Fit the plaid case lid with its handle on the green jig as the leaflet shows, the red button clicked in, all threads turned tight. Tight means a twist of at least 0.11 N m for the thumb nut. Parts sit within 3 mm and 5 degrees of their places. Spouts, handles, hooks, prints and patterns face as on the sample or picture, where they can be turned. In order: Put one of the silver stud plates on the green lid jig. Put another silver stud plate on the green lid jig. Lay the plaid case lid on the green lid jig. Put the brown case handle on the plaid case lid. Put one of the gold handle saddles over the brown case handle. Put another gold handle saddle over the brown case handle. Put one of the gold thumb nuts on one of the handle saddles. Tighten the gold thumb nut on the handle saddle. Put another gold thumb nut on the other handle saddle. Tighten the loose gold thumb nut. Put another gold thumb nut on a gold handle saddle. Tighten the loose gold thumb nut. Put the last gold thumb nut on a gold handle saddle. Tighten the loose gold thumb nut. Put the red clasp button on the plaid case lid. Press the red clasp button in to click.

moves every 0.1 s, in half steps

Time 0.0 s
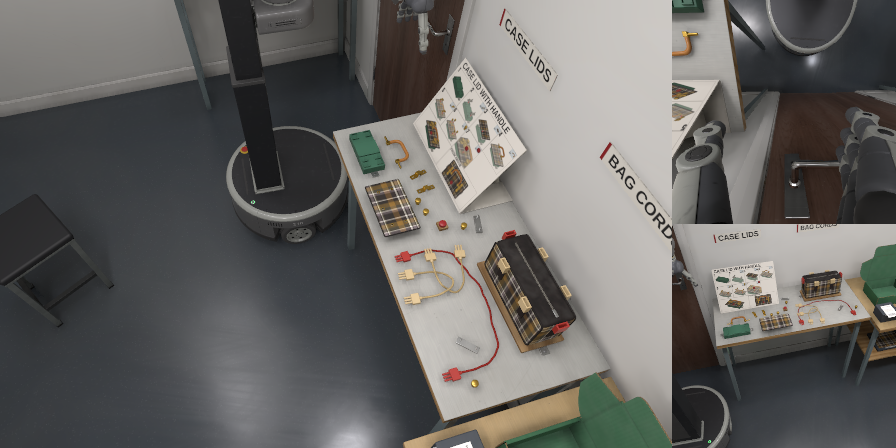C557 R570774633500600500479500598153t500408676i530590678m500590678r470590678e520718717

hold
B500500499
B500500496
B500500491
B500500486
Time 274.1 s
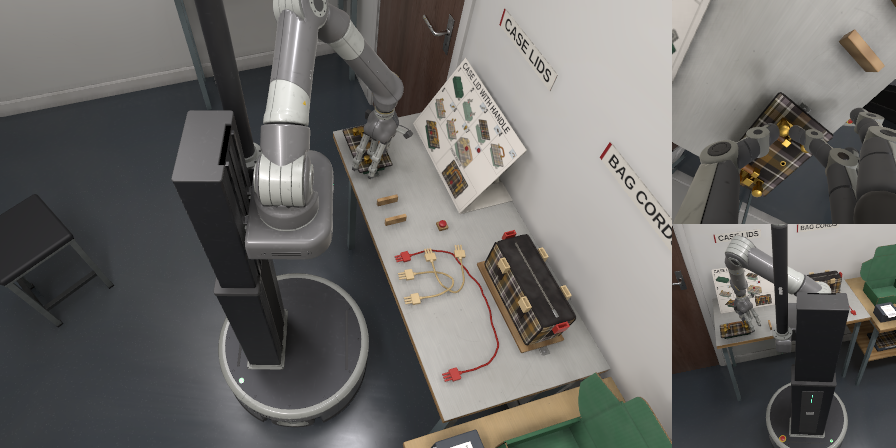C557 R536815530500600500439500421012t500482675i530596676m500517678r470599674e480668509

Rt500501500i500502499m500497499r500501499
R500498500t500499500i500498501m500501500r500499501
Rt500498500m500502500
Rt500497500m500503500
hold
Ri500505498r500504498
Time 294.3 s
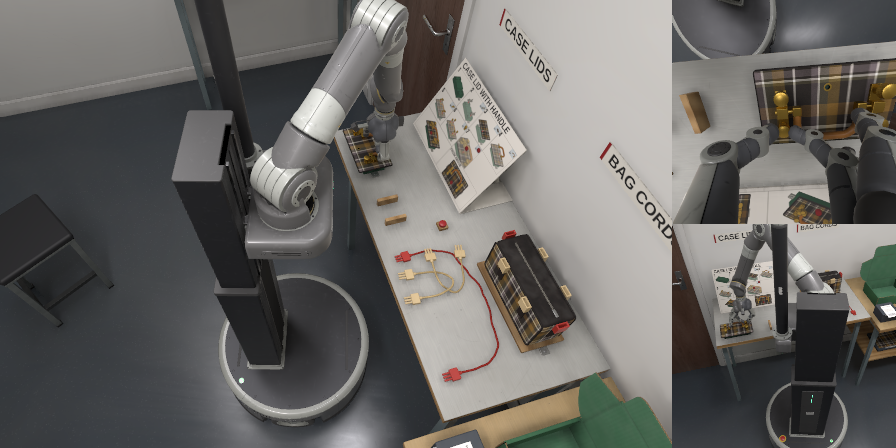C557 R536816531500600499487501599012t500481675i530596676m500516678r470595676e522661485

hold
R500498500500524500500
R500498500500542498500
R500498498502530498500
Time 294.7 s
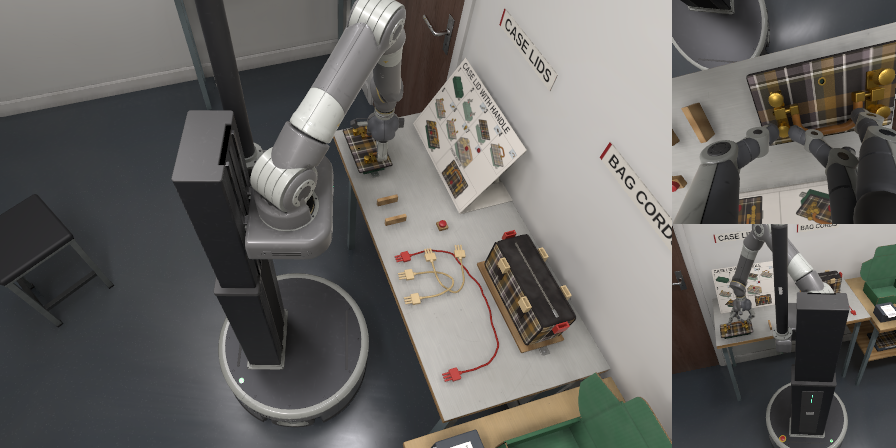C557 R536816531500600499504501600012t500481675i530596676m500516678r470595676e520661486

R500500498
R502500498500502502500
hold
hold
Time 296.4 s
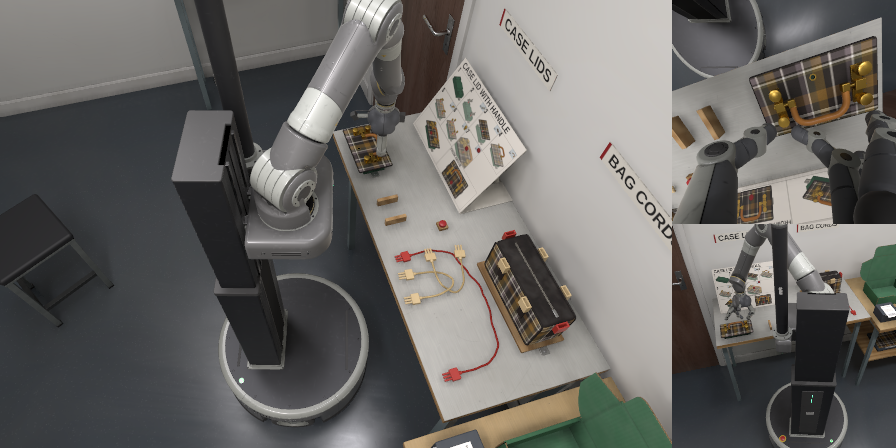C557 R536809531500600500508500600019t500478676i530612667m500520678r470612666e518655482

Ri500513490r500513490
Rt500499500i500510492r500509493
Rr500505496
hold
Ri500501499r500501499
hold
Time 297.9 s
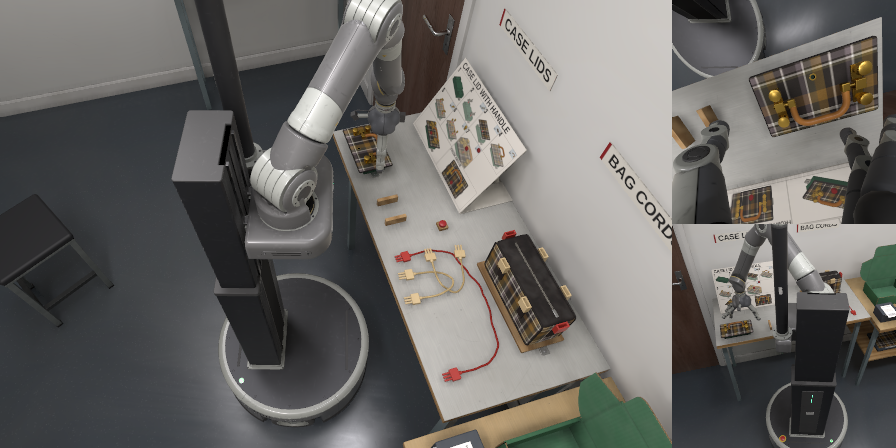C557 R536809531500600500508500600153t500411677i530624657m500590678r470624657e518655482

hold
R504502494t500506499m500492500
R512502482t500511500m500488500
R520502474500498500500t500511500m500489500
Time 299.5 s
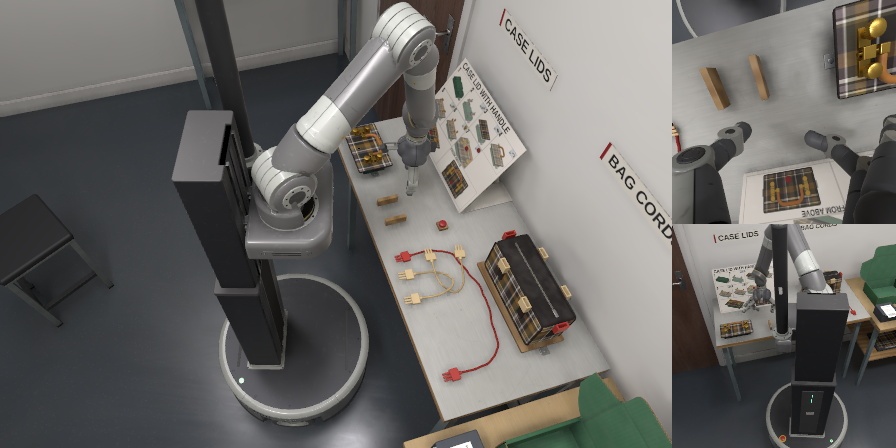C557 R558813502500600500501500600067t500445676i530624657m500535663r470624657e533656465

R531508457498496500500t500509498m500490495
R531508457t500511490m500491498
R531510457500498500500t500512486m500494499
R533510457500496498500t500512485
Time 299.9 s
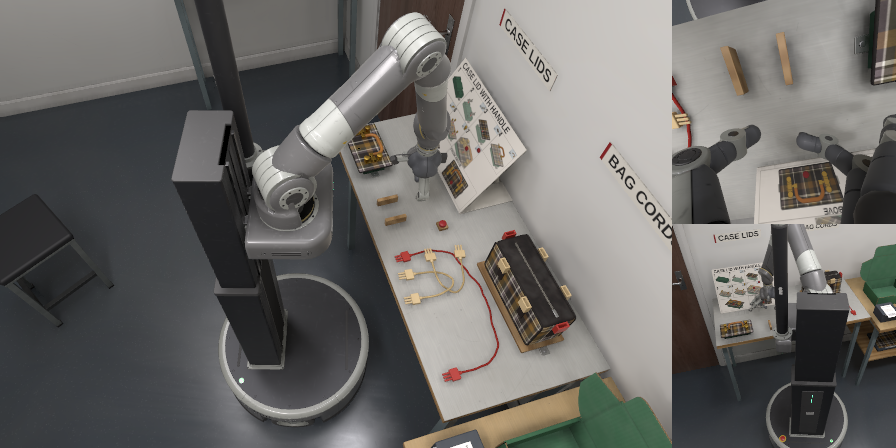C557 R565815492500600500498500600042t500460666i530624657m500525660r470624657e537657459

R533510457500496498500t500511490
R533510457500498500500t500508495m500499500
R531510457500498500500t500506498
R531510459500496500500t500505500
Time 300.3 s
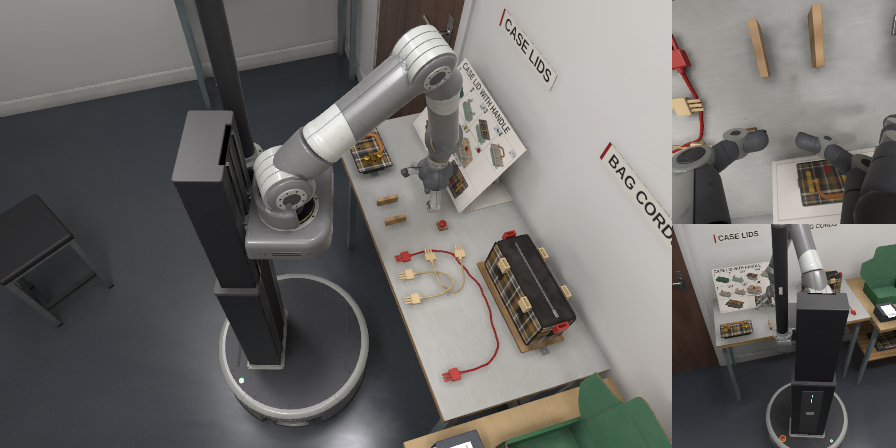C557 R572818483500600500495500600031t500470657i530624657m500524660r470624657e542659452

R531510459500496500500t500504500
R531510459t500505500i500497502m500498499r500497503
R531512459500498500500t500502500i500500499m500500501r500501500
R527510463500496498500i500499500m500498500r500499501
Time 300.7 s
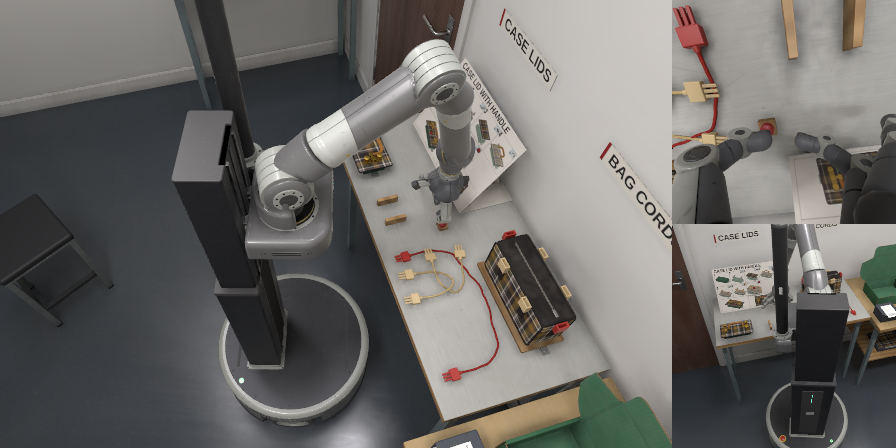C557 R579820474500600500493500600027t500474657i530623658m500523660r470624658e546662445

R519508472i500502498m500501501r500501499
R516506478500498500500i500501500m500501500
R516506480r500503497
R512504486i500501500
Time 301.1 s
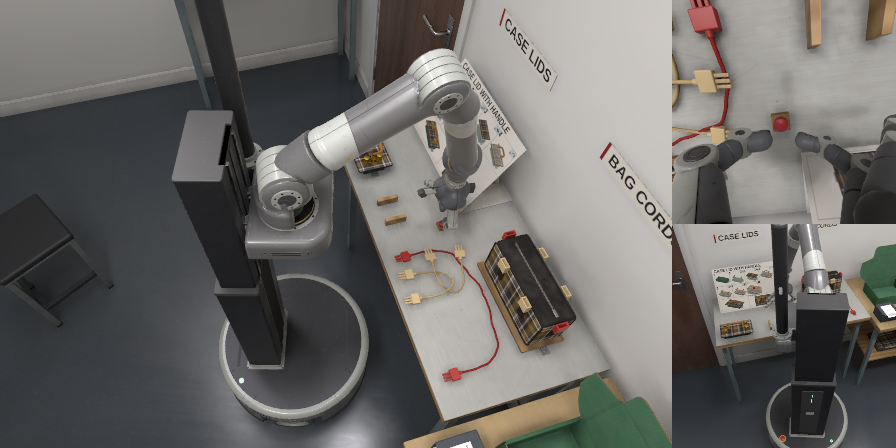C557 R583822469500600500492500600027t500474657i530625657m500524660r470622659e548664441

hold
hold
hold
R500500498
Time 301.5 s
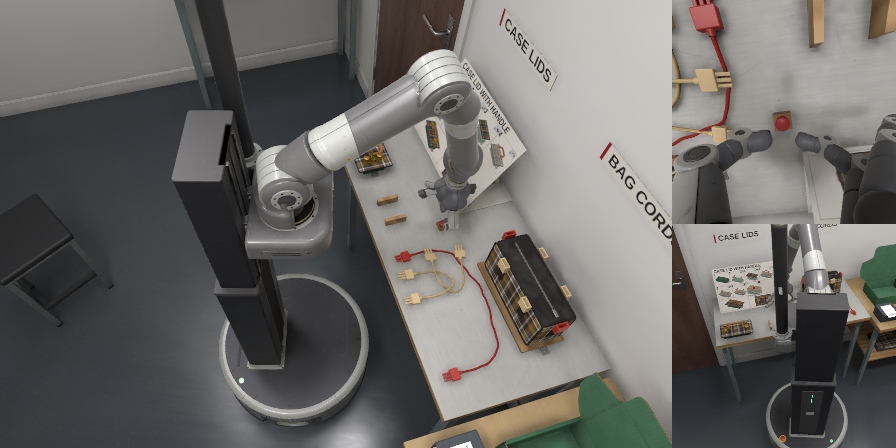C557 R583822469500600500492500600027t500474657i530624658m500524660r470622659e549664440

R500510498
R500528500
R502538502
R502536500
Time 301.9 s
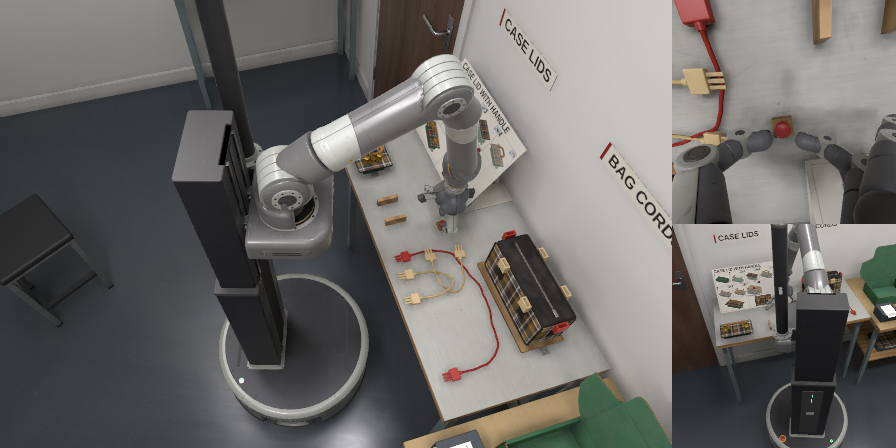C557 R583828469500600500492500600027t500474657i530624658m500524660r470622659e551668442

R500524500
R498512500
R500502500
hold
hold
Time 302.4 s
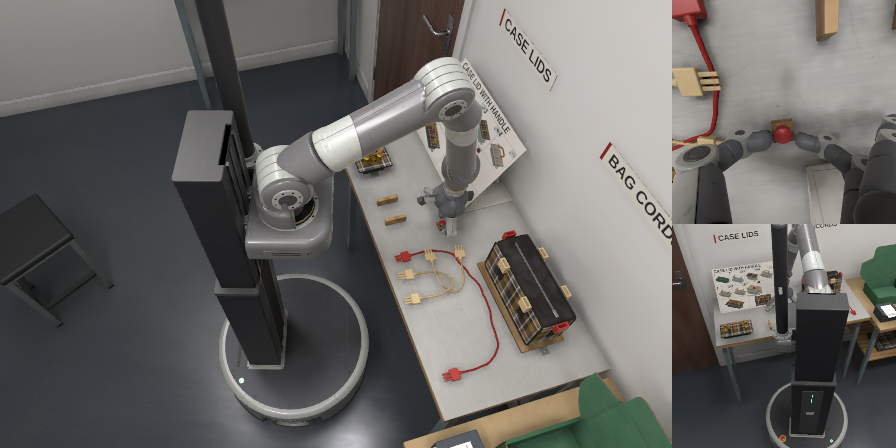C557 R583830468500600500492500600027t500474657i530624658m500524660r470622659e552671443

Rt500505500i500501499m500495500r500503497
hold
Rm500495500
Rt500503500m500495500r500503497
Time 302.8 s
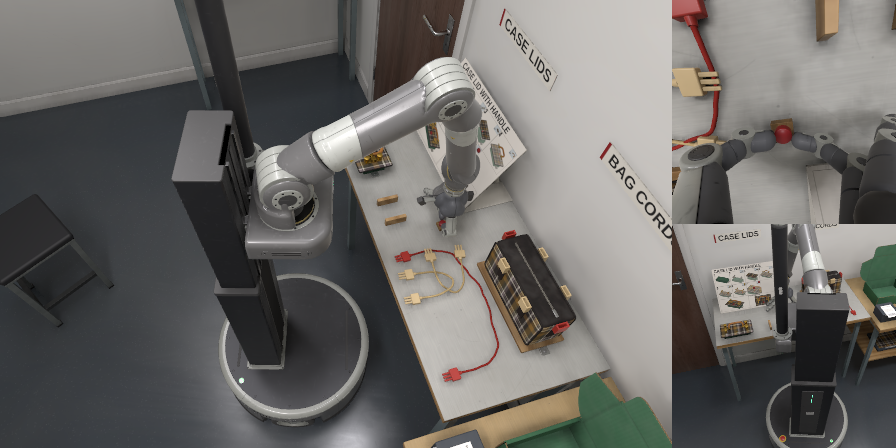C557 R583830468500600500492500600018t500478657i530623659m500519660r470622660e552671443

Rt500503500m500495500
Rt500503500m500495500
Rt500500499i500501499m500498498r500502498
Ri500498502m500497498r500499500
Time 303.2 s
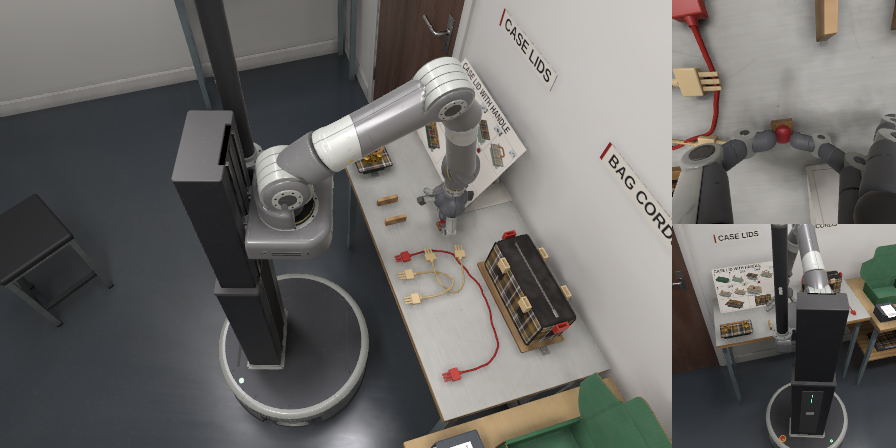C557 R583830468500600500492500600016t500478658i530622659m500517660r470620661e552670443

Ri500497503m500498498r500498501
Rt500502499i500496503m500497499r500499501
Rr500501499
Ri500497502
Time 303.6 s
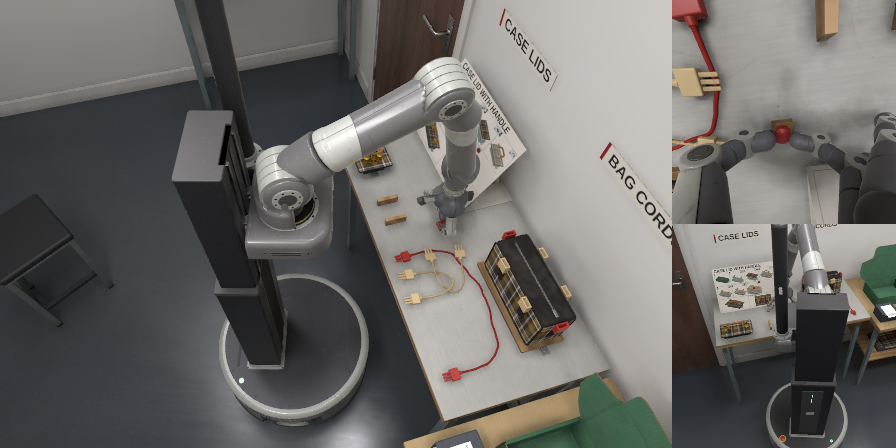C557 R583830468500600500492500600016t500478658i530618663m500517660r470616664e552670443

Ri500495503r500501499
R500494500i500495504r500498502
R500484500i500495503r500496503
R500474500r500497502
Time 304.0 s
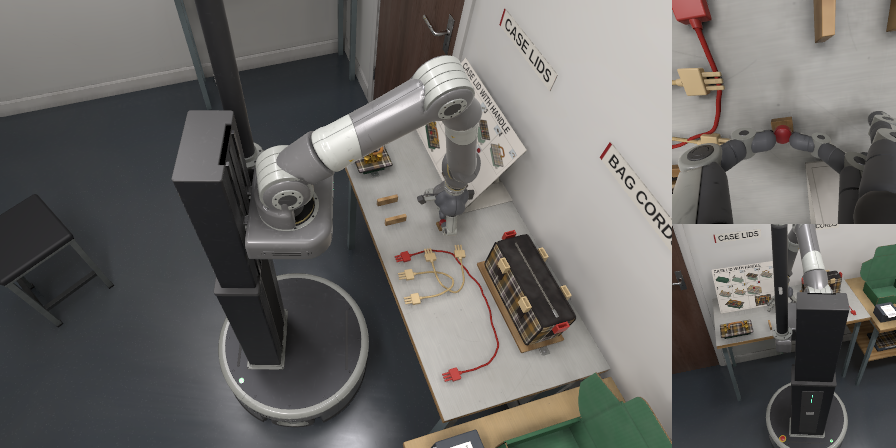C557 R583828468500600500492500600016t500478658i530611667m500517660r470614666e552669442

R500468500i500498501r500500499
R500476500r500499500
R500488500r500497502
hold
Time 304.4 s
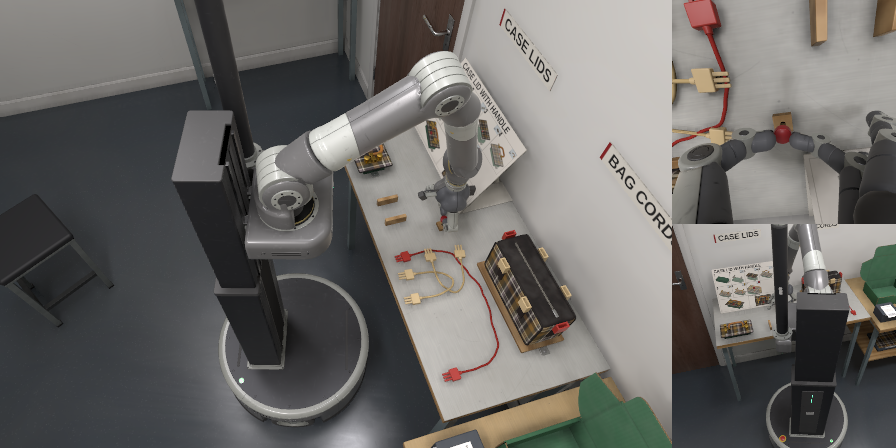C557 R583823468500600500492500600016t500478658i530611667m500517660r470612667e549665441

hold
R482492520500510500500
R463484543500524500500
R445476563500534500500
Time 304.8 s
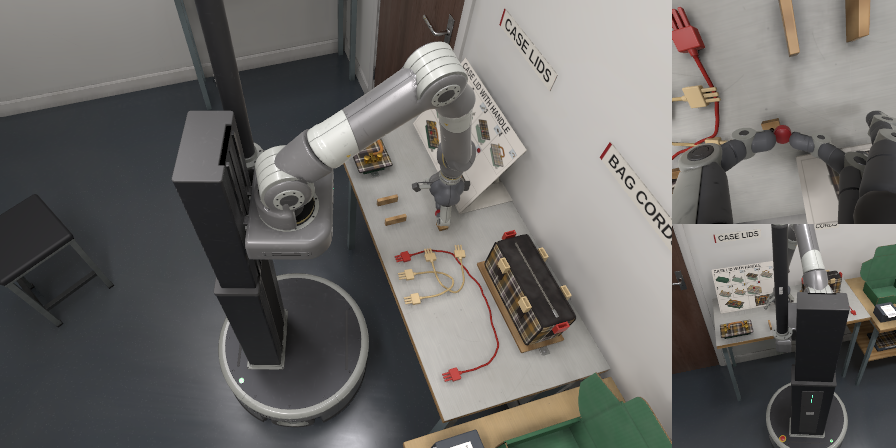C557 R578821475500600500504500600016t500478658i530611668m500517660r470610668e547663445

R435474573498540500500
R431474577498542500500
R429476579500542500500
R429480579500542500500
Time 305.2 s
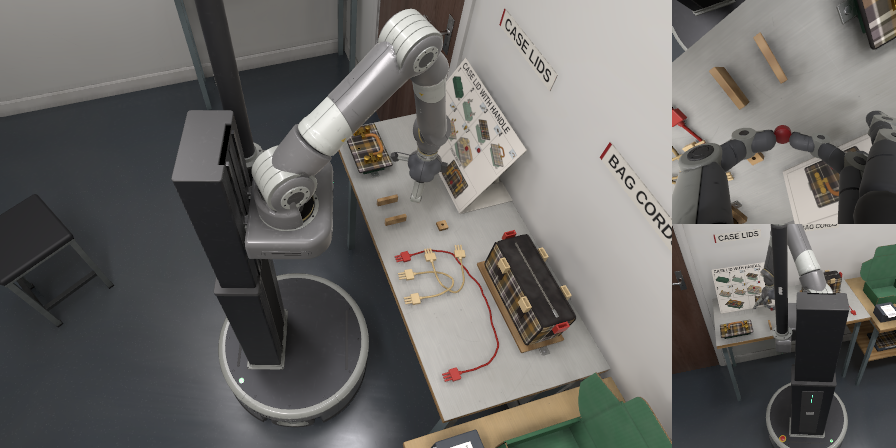C557 R562816492500600500536500593016t500478658i530611668m500517660r470610668e536657461

R429484579500544502500
R427488579500544502500
R429490579500544500500
R430492581500544500500
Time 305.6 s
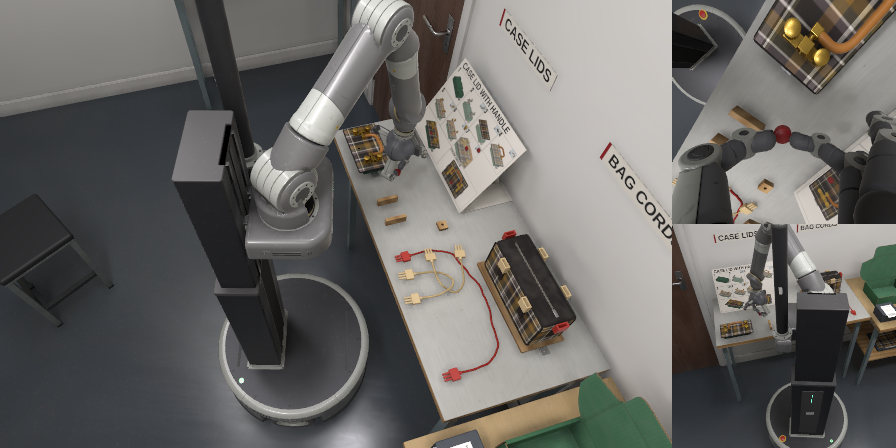C557 R548813508500600499562501578016t500478658i530611668m500517660r470610668e523654476

R430496581500544500500
R429500579502544500500
R427504579502544500500
R429506579500542500500
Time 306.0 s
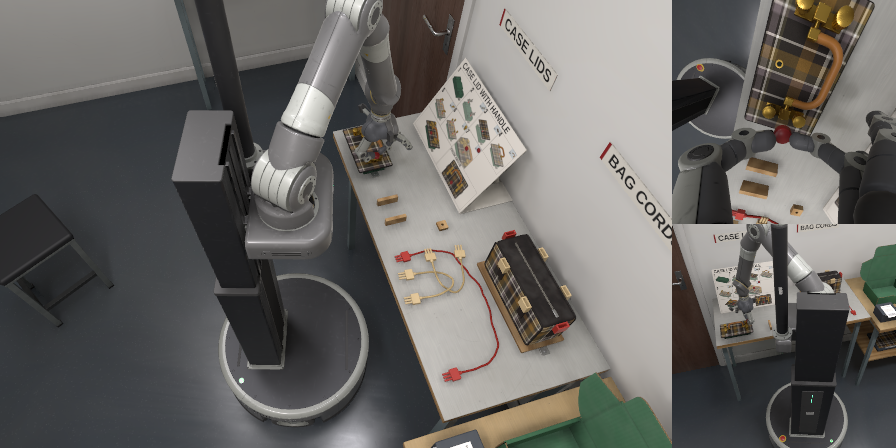C557 R530813528500600500587500549016t500478658i530611668m500517660r470610668e509655489

R433506577500540500500
R445508561502534500500
R463506541502524500500
R482502518
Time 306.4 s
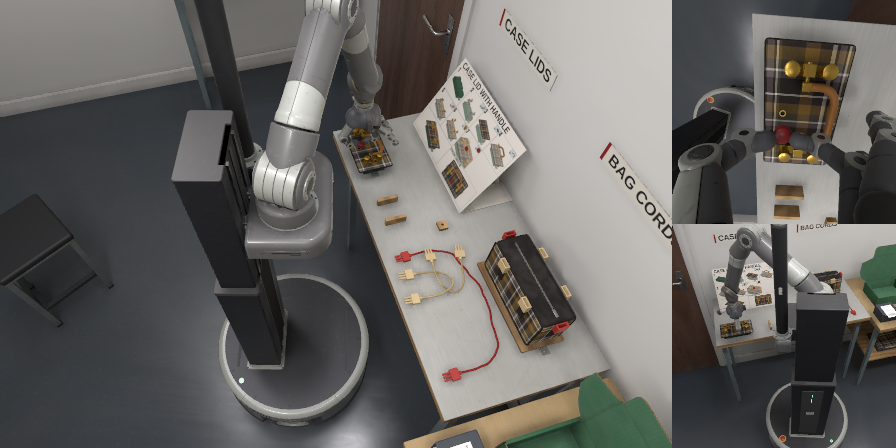C557 R520815539500600500596500528016t500478658i530611668m500517660r470610668e497659498

R496500506500502500500
hold
hold
R498516506
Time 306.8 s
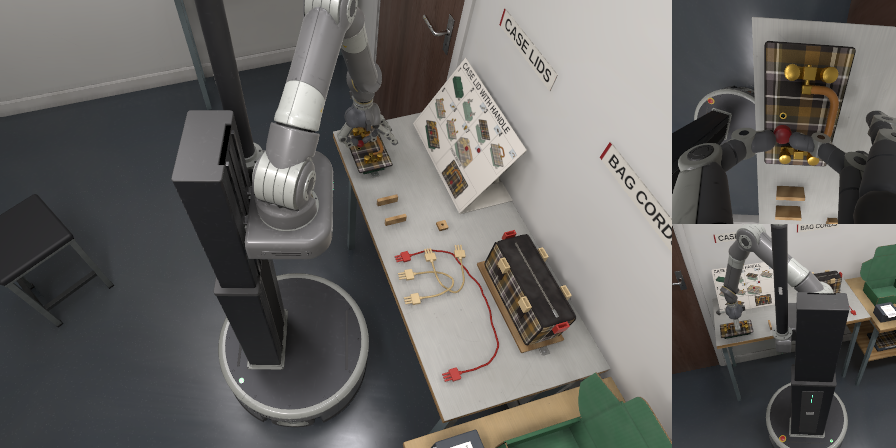C557 R520815540500600500596500527016t500478658i530611668m500517660r470610668e497659498

R496530514
R494532514
R496526508
R498518502
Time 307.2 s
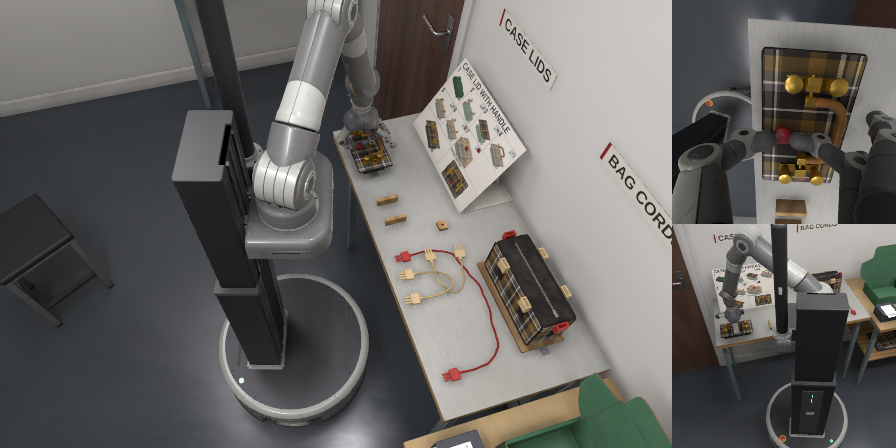C557 R519822543500600499596500528016t500478658i530611668m500517660r470610668e497665502

R500512500
hold
hold
R500502500500502500500m500498499
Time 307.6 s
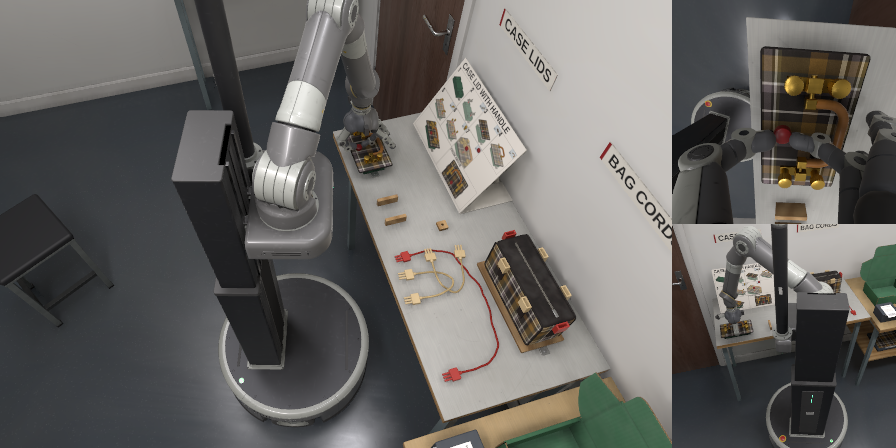C557 R519823543500600500596500527016t500478658i530611668m500517660r470610668e498666503

Rt500501500m500499500
Rt500499500m500501500
Rt500497500m500502500
Rt500496500m500504500
Rt500496500m500504500
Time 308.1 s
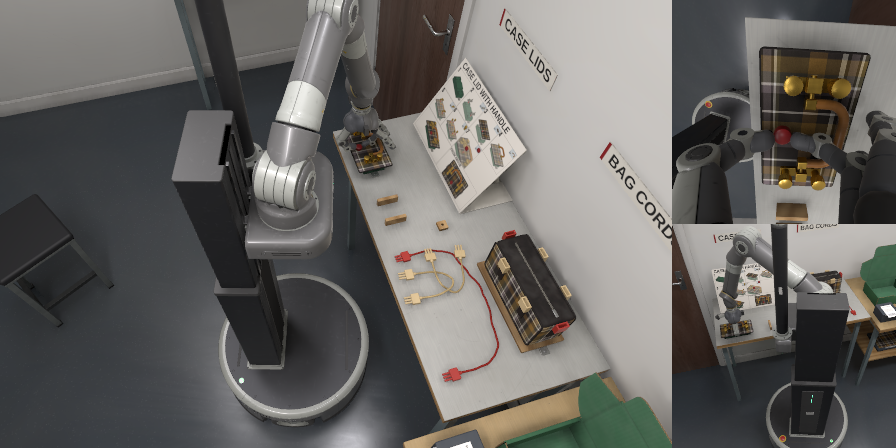C557 R519823543500600500596500527020t500476658i530611668m500519660r470610668e497666503

Rt500499500i500504497m500504500r500504497
Ri500509494r500509494
R500498500i500510492r500511492
R500492500i500508493r500508493
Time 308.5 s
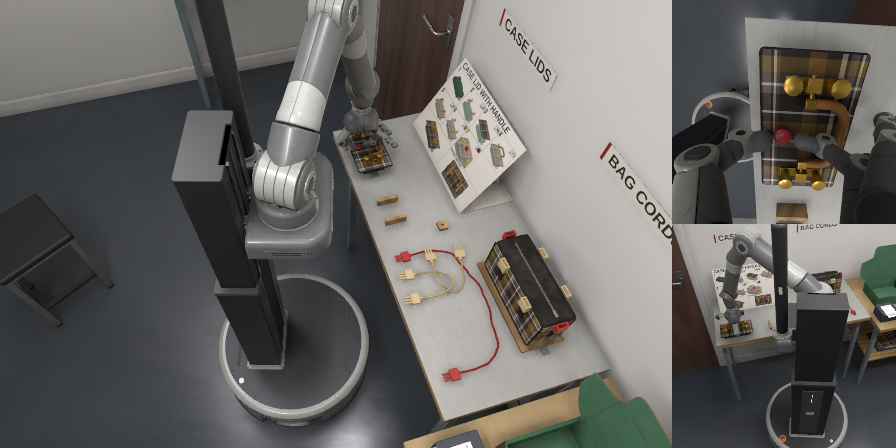C557 R519823543500600500596500527025t500475658i530618662m500522660r470619662e497666503

R500486498i500506495r500505496
R500482498r500504496
R500482500
hold
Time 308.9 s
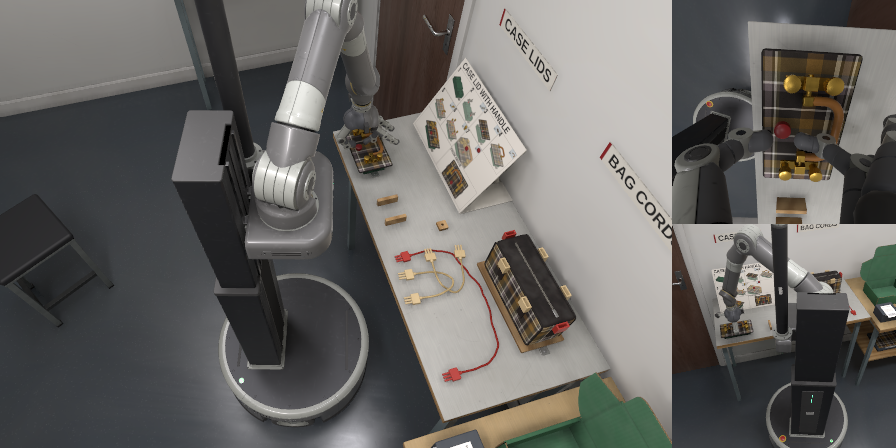C557 R519819543500600500596500527025t500475658i530625657m500523660r470621660e497663502

R498498498r500505496
hold
Rr500503497
Rt500504500m500496500
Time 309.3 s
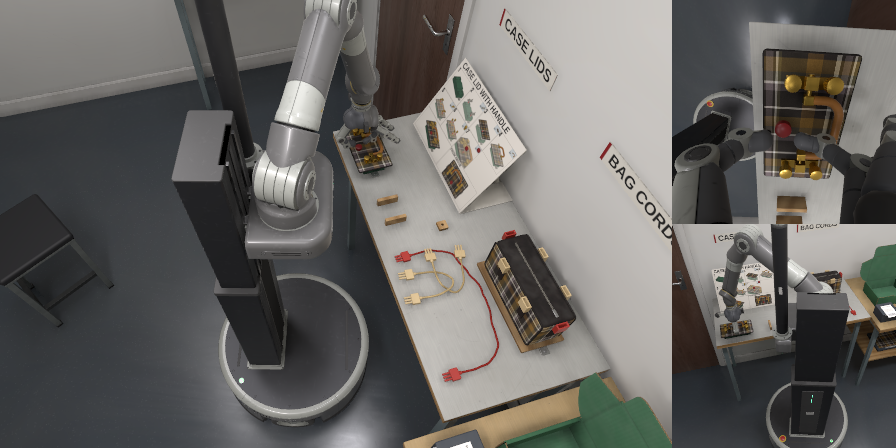C557 R519819543500600500596500527025t500475658i530624657m500523660r470625657e496663502

Rt500505500m500495500
hold
Rt500504500m500495500
R500502500t500503500m500495500
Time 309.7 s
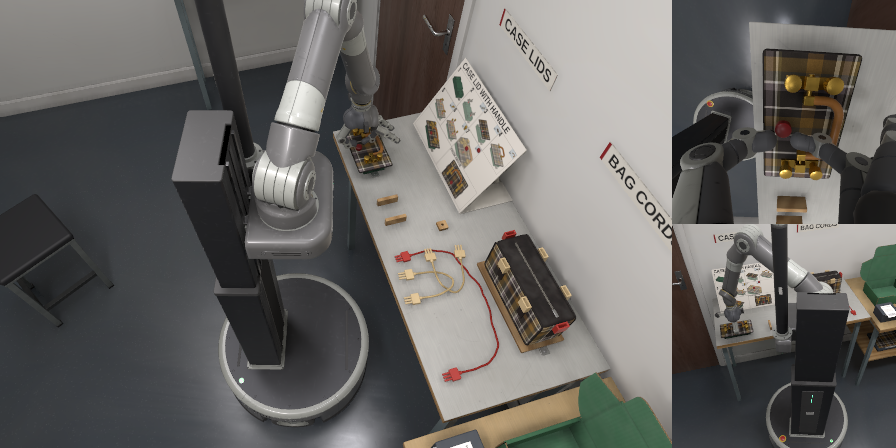C557 R519819543500600500596500527015t500479658i530624657m500517660r470625657e496663502

R500510500t500503500m500495500
R500518500t500504500m500495500
R500518500t500504500m500495500
R500516500t500504500m500495501
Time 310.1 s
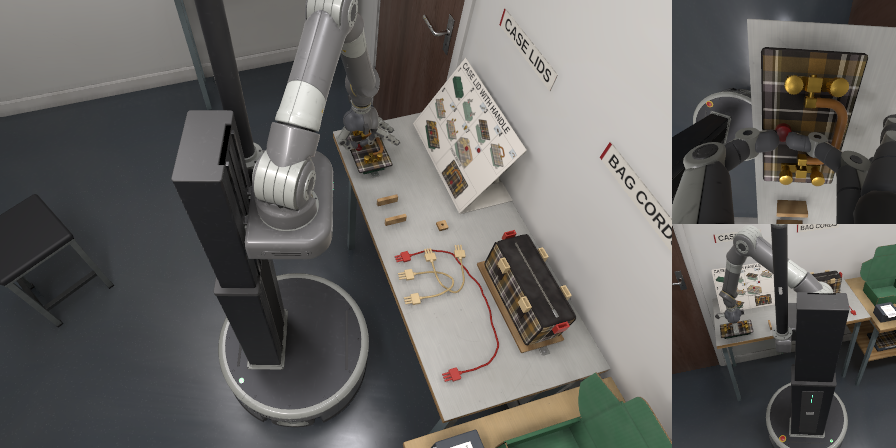C557 R519822543500600500596500527007t500482658i530624657m500513660r470625657e497665503

R500522500t500505500
R500528500m500495501
R500536500
R500540500m500495501
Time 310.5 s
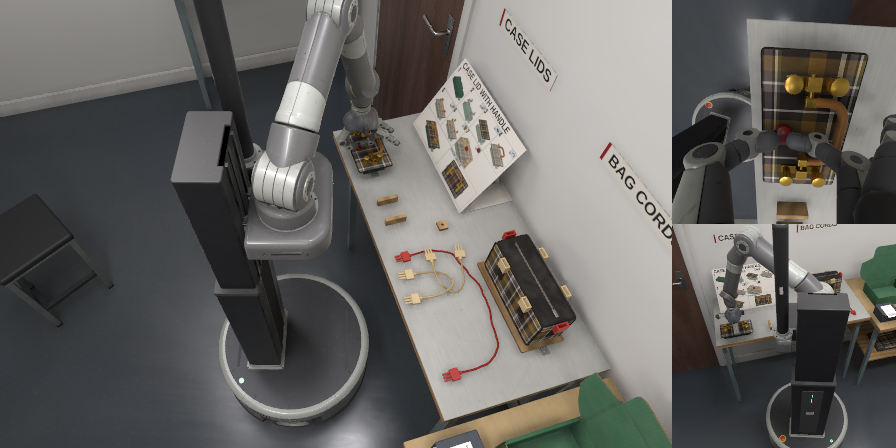C557 R519822543500600501596500527008t500482657i530624657m500513659r470625657e498666503

Rt500504501m500496502
R500538500t500503501m500501502
Rt500499501m500500501
Rt500501501i500496504m500496501r500496504
